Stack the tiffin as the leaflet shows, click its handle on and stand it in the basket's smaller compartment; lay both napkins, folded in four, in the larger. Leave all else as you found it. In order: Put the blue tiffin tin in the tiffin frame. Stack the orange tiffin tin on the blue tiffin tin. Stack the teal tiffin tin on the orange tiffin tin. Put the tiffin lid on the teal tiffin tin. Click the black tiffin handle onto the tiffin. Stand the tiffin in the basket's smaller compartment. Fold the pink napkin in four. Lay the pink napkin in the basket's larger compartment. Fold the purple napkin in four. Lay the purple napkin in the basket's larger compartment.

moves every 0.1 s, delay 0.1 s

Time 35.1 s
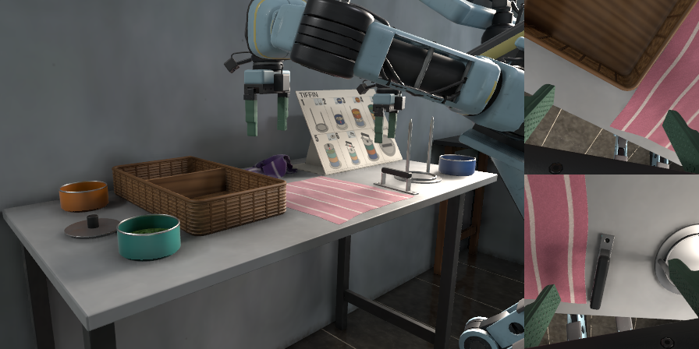C513 R586544549500600500556500583110e641502602 L498532480500600500557500582110e518488407

hold
R500497500e499503500 L500497500e498504502
R500491500e497506499 L500491500e496508502
R500484500e496503498 L500483500e496506503
R500478500500500501500e497497497 L500476500501500501500e497500504
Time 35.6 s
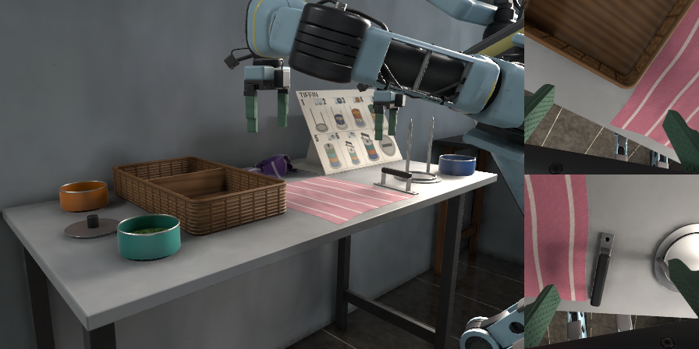C513 R585540550500600500556500583110e640503602 L498527480500600500557500582110e517490407

R500472499e496493496 L501472500e498497506
R500475499e497489496 L501474500e499492505
R500483500501500500500e499489496 L500483500e500492504
R500482501e501487496 L499482500e501490503
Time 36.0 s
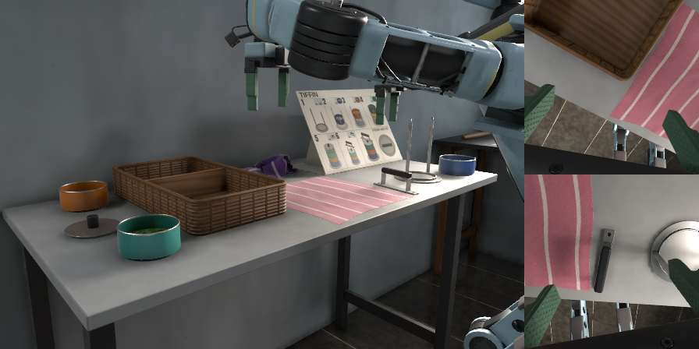C513 R586531549499600500556501583110e639501601 L499518480499600501557499582110e516489409

R500477500e502483495 L500477500e502486504
R500476500e502481495 L501475500e503485505
R500478500e503482495 L501478500e504487505
R500479499e503483494 L500480500e505488505
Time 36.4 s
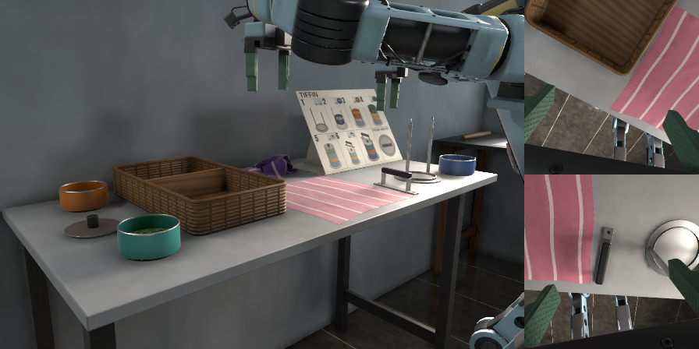C513 R586521550498600501556500583110e639494599 L499508480499600501557499582110e517483411

R500481499e505484493 L499482500e506488505
R500489500e507486493 L499489500e507491505
R500497501499500499500e505495495 L499499501499500499500e505499505
R500503501e501503498 L499504501e501504504
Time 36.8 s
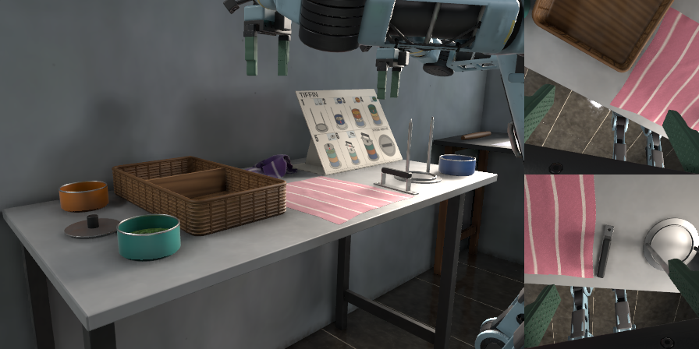C513 R585514549499600501557500583110e641487596 L498501480499600501557499582110e520478413

L500504500
L500497500
hold
hold
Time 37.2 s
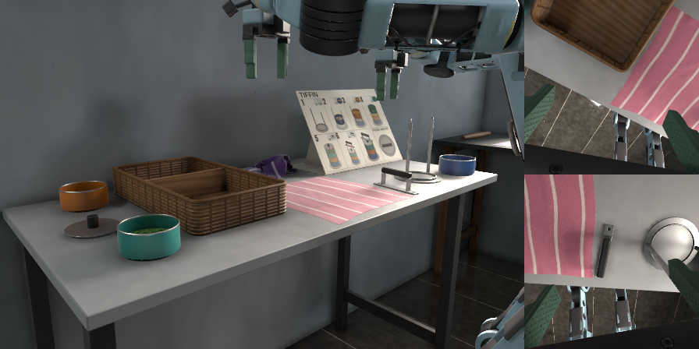C513 R585515550499600500556500583110e642488595 L498503480500600500557500582110e520480414

B501501499
B503505497
B506509494
B510514491
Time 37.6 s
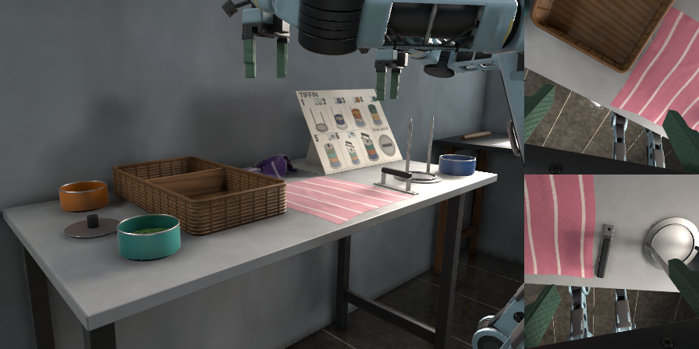C513 R585515550499600500557501582110e641488595 L497503481500600500557500582110e519480414

B513519488
B516523486
B518526483
B521529481
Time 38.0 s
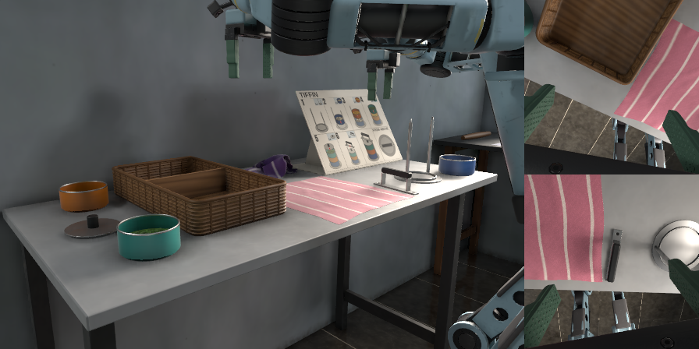C513 R578515548499600500560501580110e637488592 L488503483500600500560500580110e509480415

B523532479
B524534478
B525536477
B526537476
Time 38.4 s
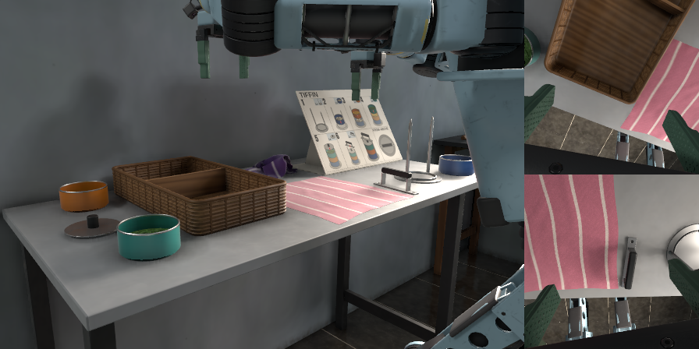C513 R568515547499600500565500576110e630487587 L474503487500600500565500576110e491479418

B527537475
B527537475
B526537476
B525535477
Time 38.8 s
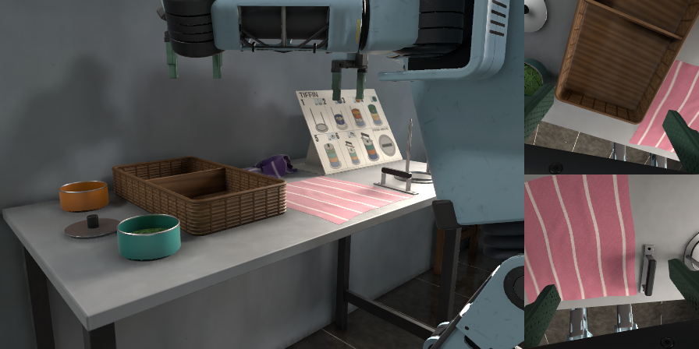C513 R556515546499600500570500571110e620487581 L457503494500600500571500571110e470479423

B524533478
B522531480
B520529482
B518525484
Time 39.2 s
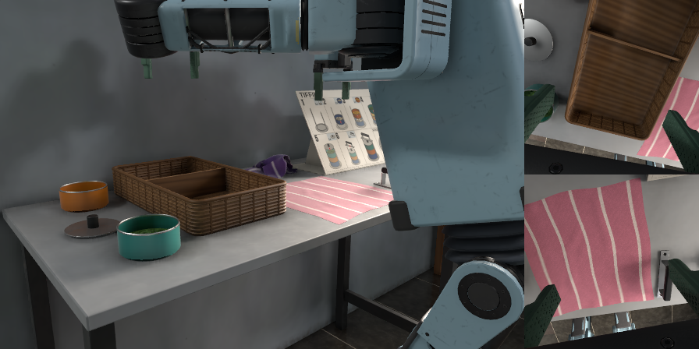C513 R545515546499600500575500566110e612487577 L443503500500600500575500566110e451479429

B515522486
B512518488
B509513491
B506508494
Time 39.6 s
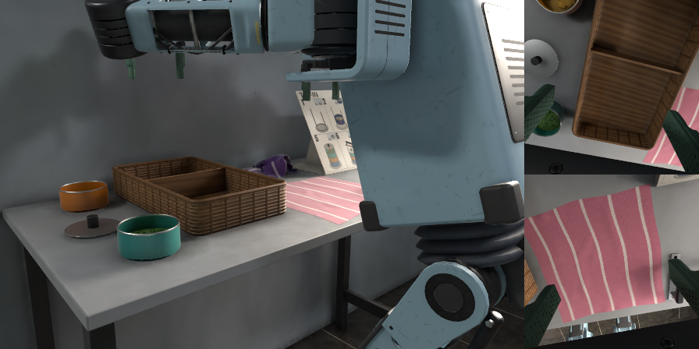C513 R538515546499600500577500563110e605487574 L435503504500600500578500563110e438479434

B503504497
hold
hold
hold
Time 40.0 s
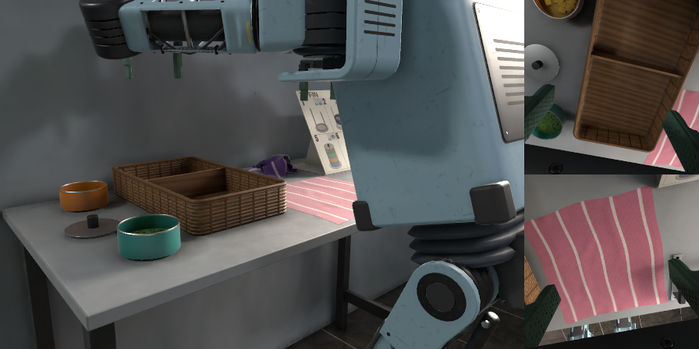C513 R537515546499600500578500563110e604487574 L434503505500600500578500563110e435479435

hold
hold
hold
R500500499
R501500497498501500500
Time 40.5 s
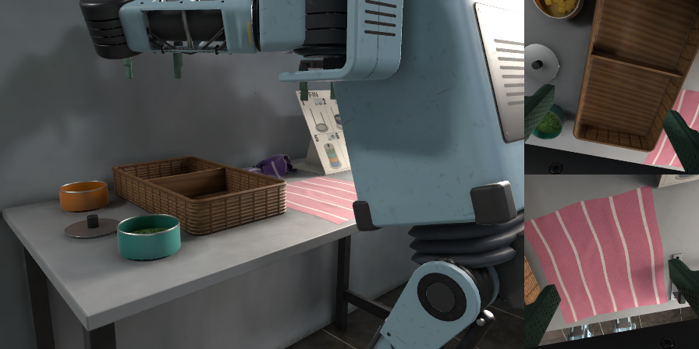C513 R537515546499600500578500563110e604487574 L434503505500600500578500563110e435479435

R501500495497501500500
R501501493496501500500e502498500
R502501490494502499500e503496501
R503500488493503499500e504497501
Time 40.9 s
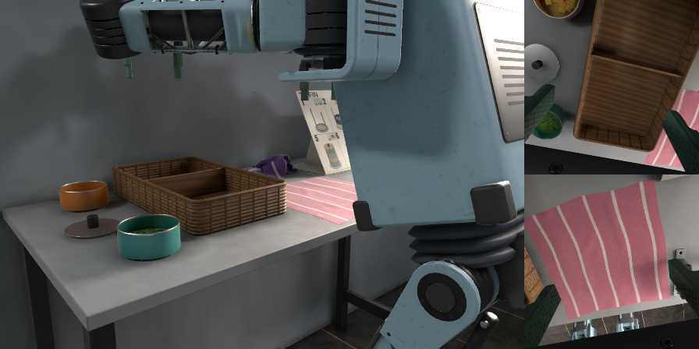C513 R537516544499600496579503562110e605488574 L434503505500600500578500563110e435479435

R503500486492503499500e504499501
R503498483490504499500e504497501
R504498481488505498500e505498501
R505497479487505498500e506497501
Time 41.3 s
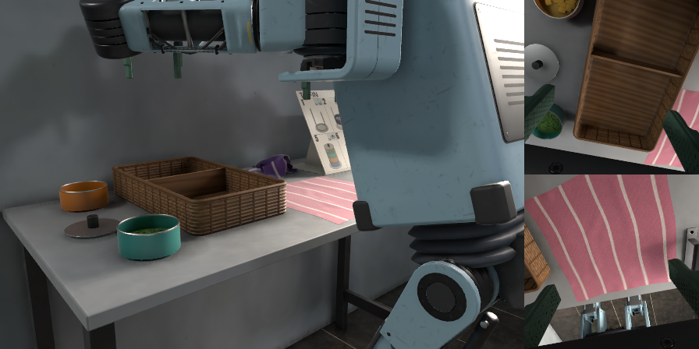C513 R539515538500599484582509557110e606486574 L434503505500600500578500563110e435480435

R506495477486506497500e507496501
R506494475485507496500e507497501
R506491474484509496500e507497500
R506488473482510494500e508497501
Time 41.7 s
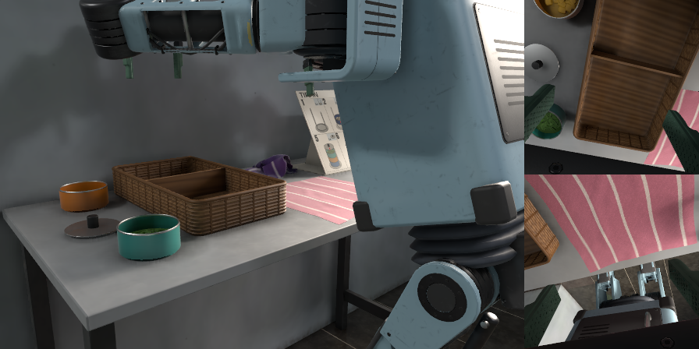C513 R541513527502592462588517545110e609484575 L434502505500600500578500563110e435479435

R506485473480511493500e509496501
R505482472479512492500e508496500
R504478472479513491500e509496500
R503474474478514489500e510496500
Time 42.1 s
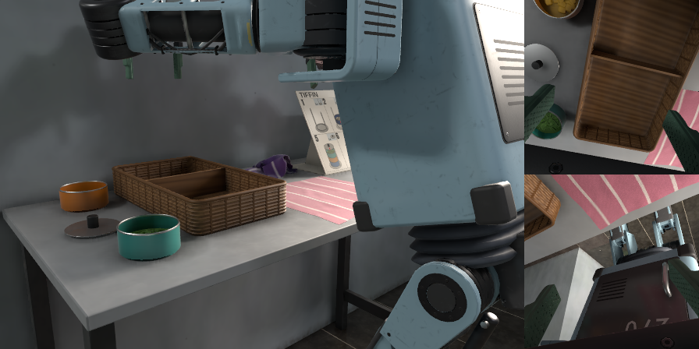C513 R543507516502580439594518527110e612483575 L434503505500600500578500563110e435480435

R502471476477515487500e510496500
R499467478476515486500e510496500
R497465481475516484500e511497500
R494463485474517482500e512496500
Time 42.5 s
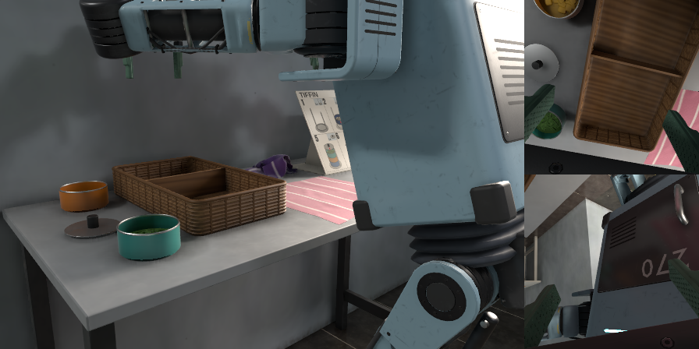C513 R544495506498555416600506501110e616481575 L434503505500600500578500563110e435479435

R491461490473518481500e514496500
R488460496473518479500e513496499
R485459502472517477500e512497499
R482460507471517476500e512496499
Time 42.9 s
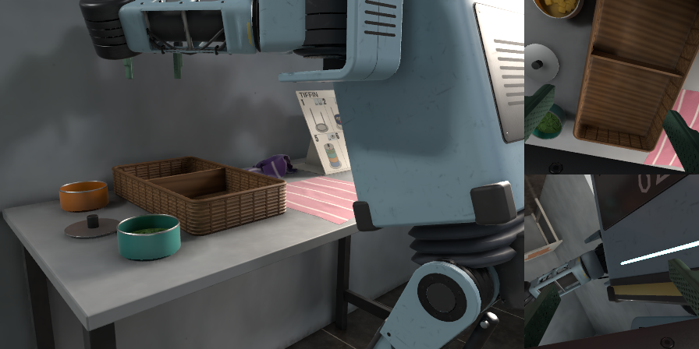C513 R540478501485520403594473480110e622479574 L434503505500600500578500563110e435480435

R478464514470517475500e513497499
R476467520470517473500e512496498
R474470526469517472500e513496498
R470477531468518471500e511497498
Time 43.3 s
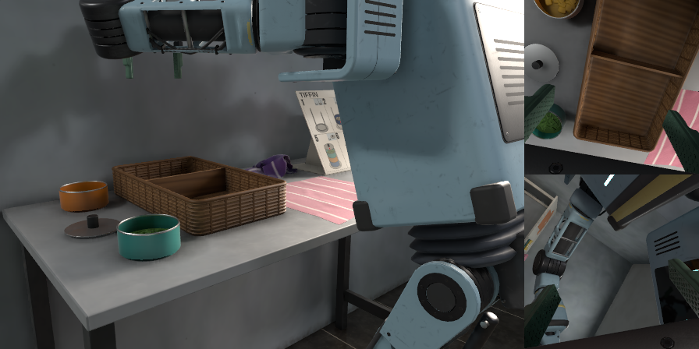C513 R531462506462488408571432480110e627477574 L433502505500600500578500563110e435479435

R463484536467519469500e509497499
R460491540467519468500e505494499
R461502543467519466500e503493499
R465510542468519466500e502492499
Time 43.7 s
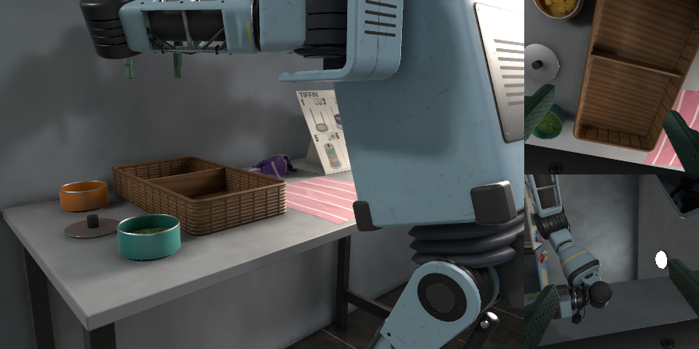C513 R516454521431472433530405508110e630475573 L434503505500600500578500563110e435480435

R469520538470518467500e498491499
R474525532475517469500e497493500
R479527526479516470500
R483531522481515471500
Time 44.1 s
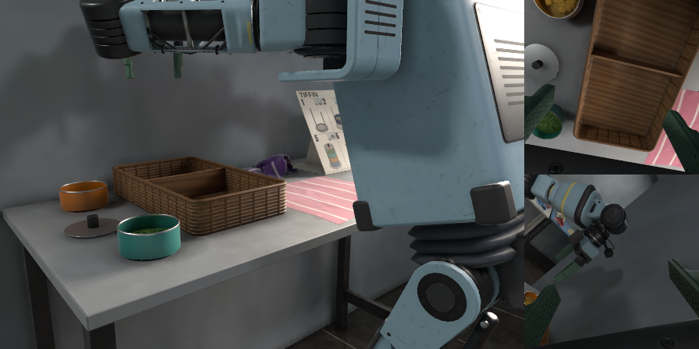C513 R503461538408488464492413548110e629471573 L434502505500600500578500563110e435479435

R489532518483515472500
R495534516484515473500e491494500
R501534512485515473500
R506535510486515473500
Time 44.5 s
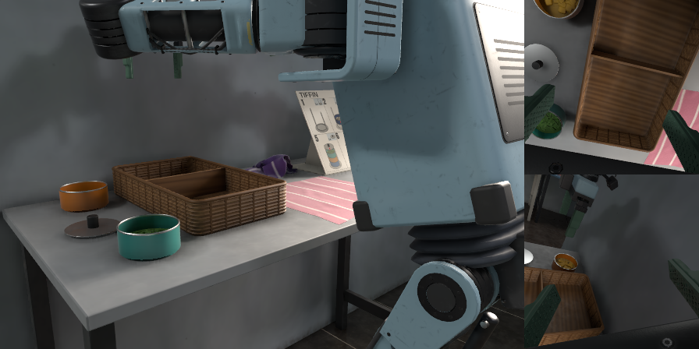C513 R498475546404521483474438573110e626466573 L433503505500600500578500563110e435479435

R511533508487514474500
R516532505488514474500
R520528503489514475500
R522526501491513476500
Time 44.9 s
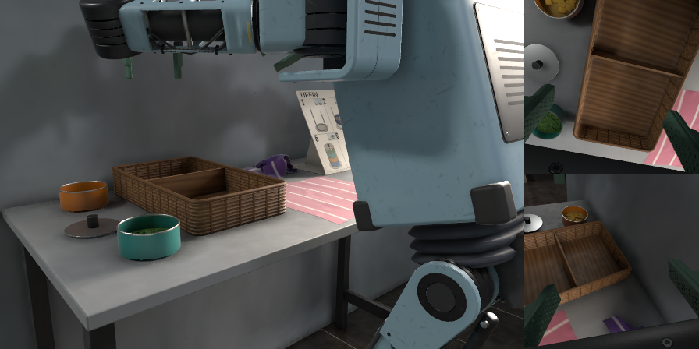C513 R502490549416554494472466590110e623462572 L434503505500600500578500563110e435479435

R524523500492512476500
R526520499493512477500
R528517498494511479500
R528514497495511480500
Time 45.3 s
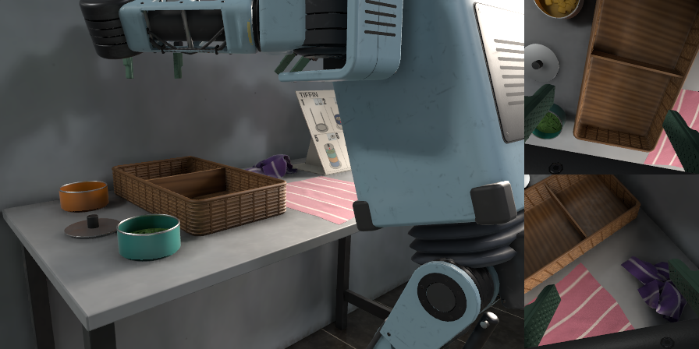C513 R512500549439579499482488598110e620458571 L434503505500600500578500563110e435479435

R528510497496510481500e493494498
R527507497497509482500e495496499
R526506497498508483500
R524504497498507484500
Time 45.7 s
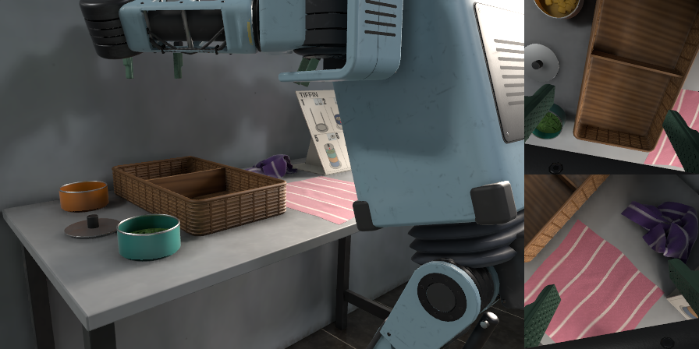C513 R524505548463593500495498600110e618455571 L434503505500600500578500563110e435479435

R523502497498506486500
R521500497499506487500
R519500497500505488500
R516499498500504490500
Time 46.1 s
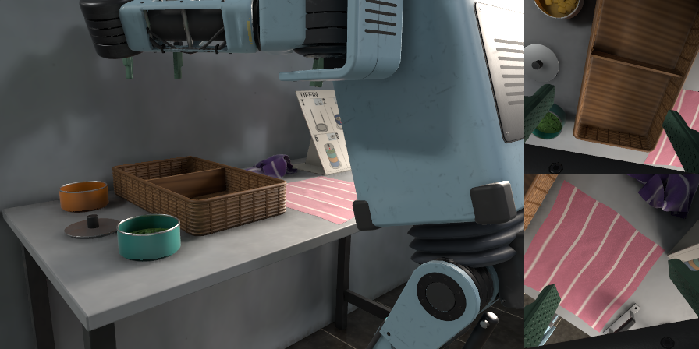C513 R534506546484599500505501600110e616452570 L434503505500600500578500563110e435479435

R513499498500503492500
R511499499500503494500
R508499499500502495500
R506499499500501496500
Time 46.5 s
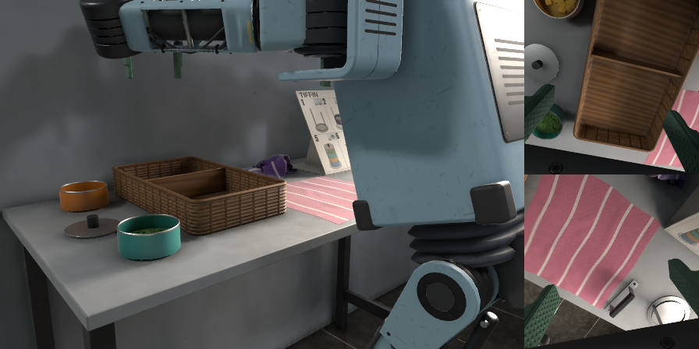C513 R540506545496600500510500600110e615451569 L434503505500600500578500563110e436479435

R503499499
hold
hold
L499501500500501500460
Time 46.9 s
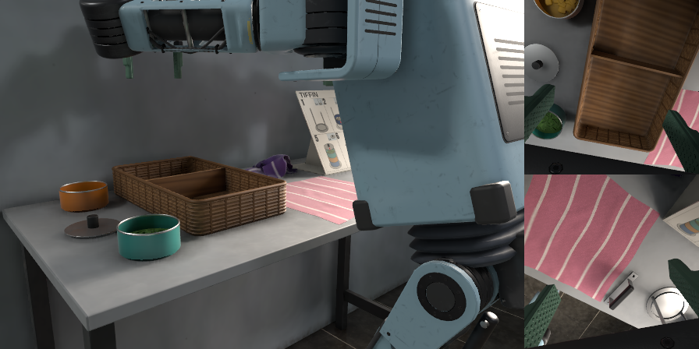C513 R542506545500600500511500599110e615450569 L434503505500600500578500563110e435479435

L495508498500505500460e498499495
L488517496500510500460e497498489
L479529492500517500460e496497482
L471538490500524500460e496498479
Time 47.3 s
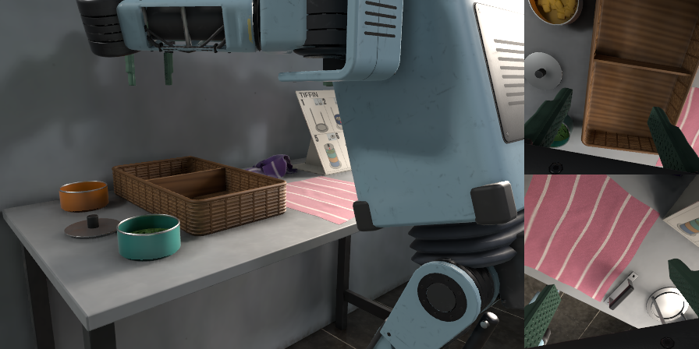C513 R542506545500600500511500599110e615451569 L430508504500600500584500554070e435479433

L465547487500529500465e497507480
L464550487500530500500e498515486
L463550488501531500500
L464552488500531500500
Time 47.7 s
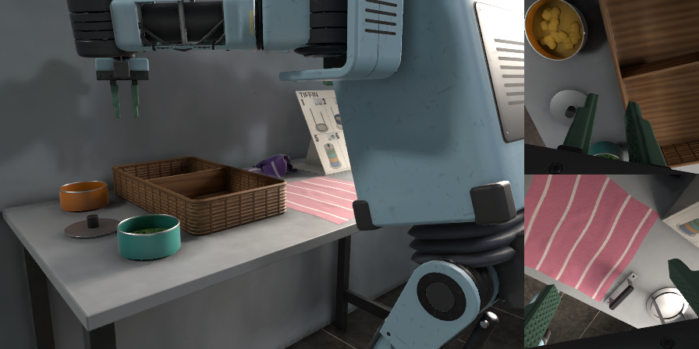C513 R542506545500600500511500599110e615450569 L413531498501600500600499509028e433484425

L465548488500530501500
L468545488500528501500
L475534491501522500500
L484522495501514500500
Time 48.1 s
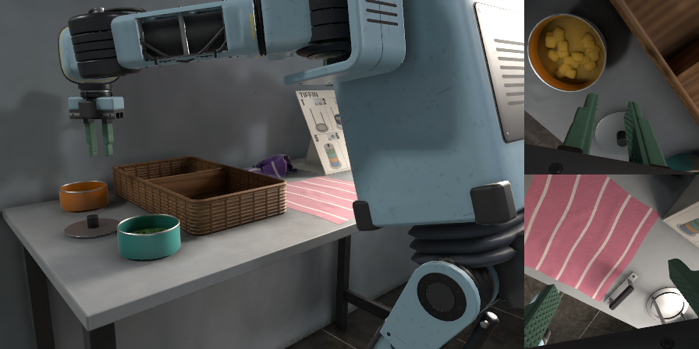C513 R542506545500600500511500599110e615450569 L400549494501600500595499469028e434491425

L493510499500507501500
L498504500
hold
hold
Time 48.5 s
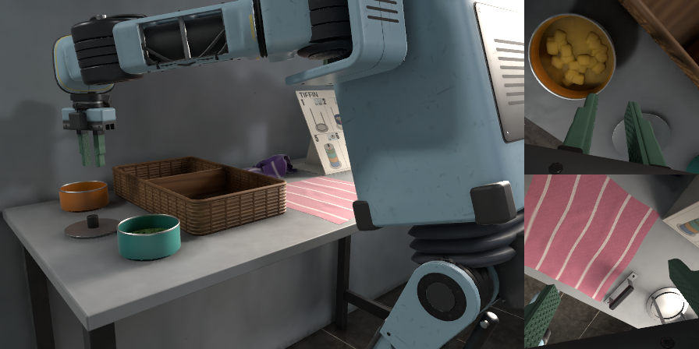C513 R542506545500600500511500599110e615450569 L398552493500600500593500463028e434492425

L501504502
L501509505
L502516508
L502521509
L502526509
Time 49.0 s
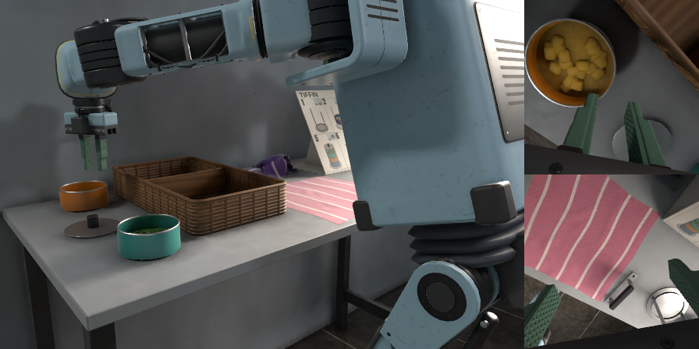C513 R542506545500600500511500599110e615450569 L398556495500600500593500463028e435494428

L501526507501499500500
L501523504
L500518502
L500513501
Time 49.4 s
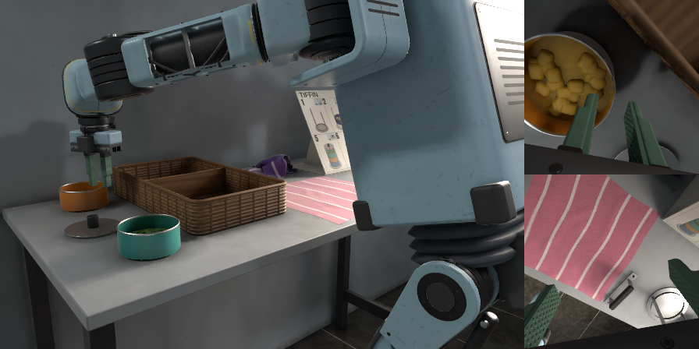C513 R542506545500600500511500599110e615450569 L399567498500600500593500464028e437500432

L500508500
L499504500
hold
L500500500
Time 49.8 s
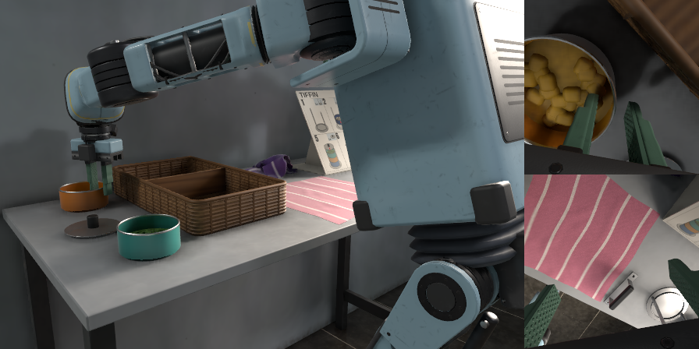C513 R542506545500600500511500599110e615450569 L399570498500600500593500464028e437501432

L500500499500500500472
L500500499
hold
hold
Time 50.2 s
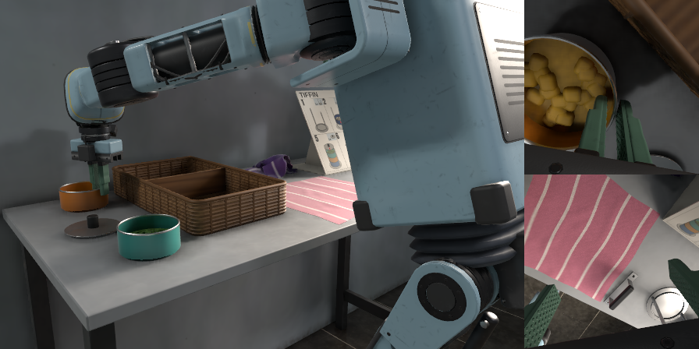C513 R542506545500600500511500599110e615450569 L399570498500600501593500464005e437501432

hold
hold
L500496500
L500491500
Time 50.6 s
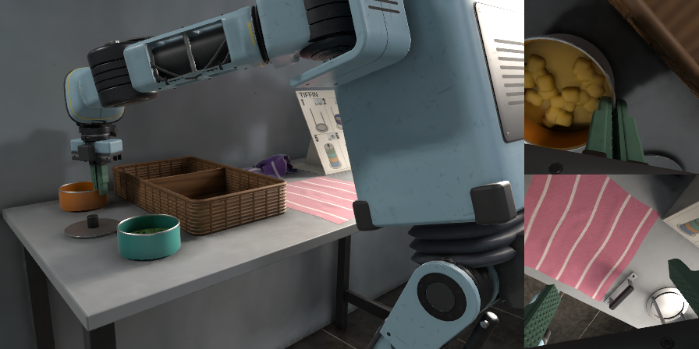C513 R542506545500600500511500599110e615450569 L399570498500600500593500464004e437501432

L500480500500500500500
L502471498
L504462496
L507458494e494480485
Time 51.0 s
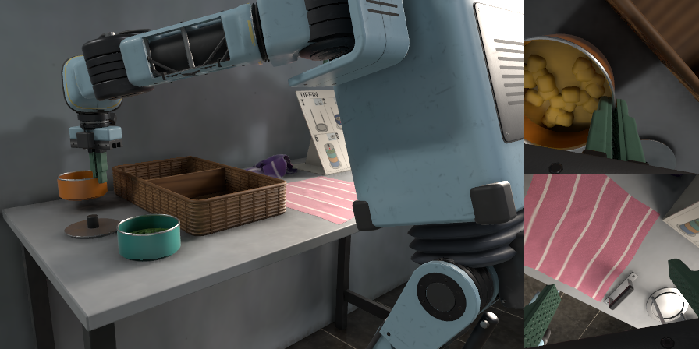C513 R542506545500600500511500599110e615450569 L400561497500600500593500464004e436498431

L513460492e494481482
L522466490e495486478
L533475489499499500500e497492474
L543481488e498494474
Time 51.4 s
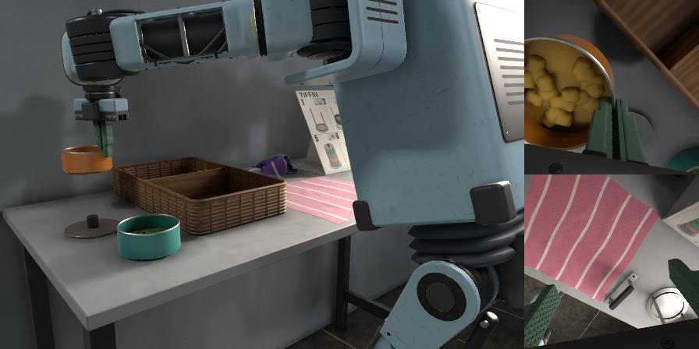C513 R542506545500600500511500599110e615450569 L409544493500600500594500465004e433490420

L549487487500499500500e499496475
L551488486500498499500
L552489486
L552489487500499500500
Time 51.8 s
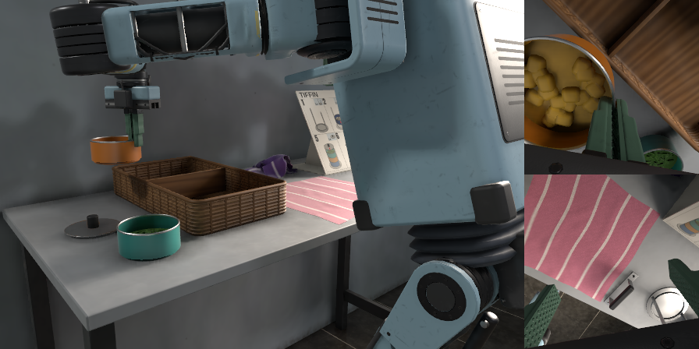C513 R542506545500600500511500599110e615450569 L430538487500600500594500467004e433488410

L552489487500498500500
L551489487
L549490487499499500500
L545491488499499500500e499495501
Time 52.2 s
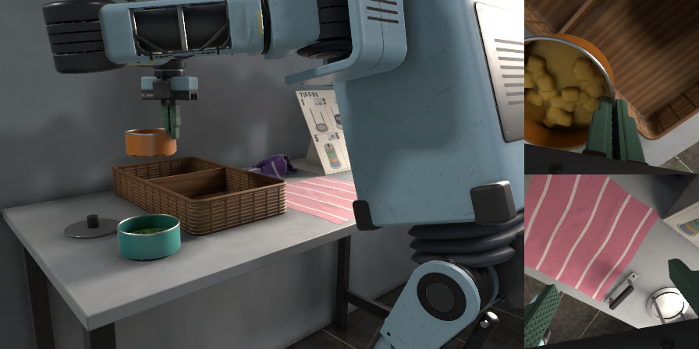C513 R542506545500600500511500599110e615450569 L449534481500600500595500469004e433488407

L534493492
L522495495500499499500
L511497498
hold
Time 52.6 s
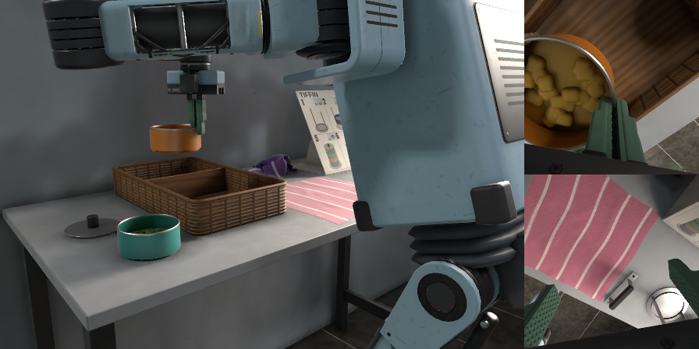C513 R542506545500600500511500599110e615450569 L462532478500600500595499470004e433486407

L501500500
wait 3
B500499499
B499496496
L500499501500500501500 B497491492
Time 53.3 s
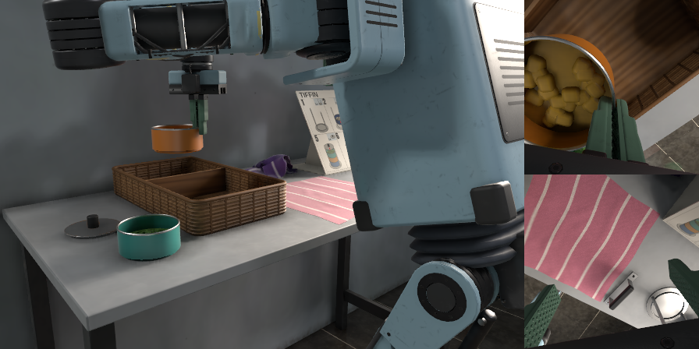C513 R542506545500600500511500599110e616450569 L462532478501600499595499470004e433486408

L501499501 B496486488
B495482484
B494478481
B492475477
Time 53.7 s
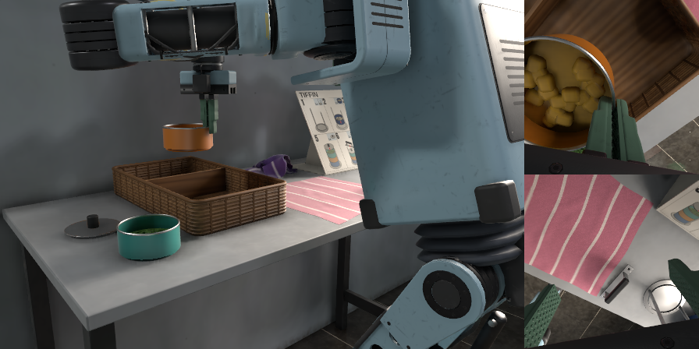C513 R550506548500600500514500599110e625450570 L468532484500600499594500467004e437486415

B491472474
B491469471
B490466469
B489464467
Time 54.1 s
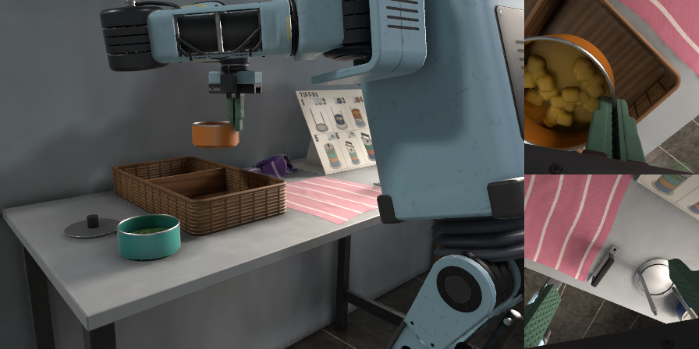C513 R573506554500600500523500597110e652450569 L486532498500600499591499459004e450486434

B488463466
B488463466
B488463466
B489463466
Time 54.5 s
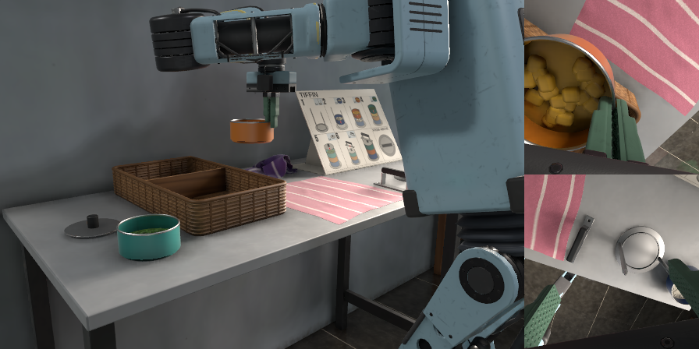C513 R597506559500600500531500595110e673450567 L505532510500600499587499451004e461486448

B489464467
B490465468
B490467469
B491469472
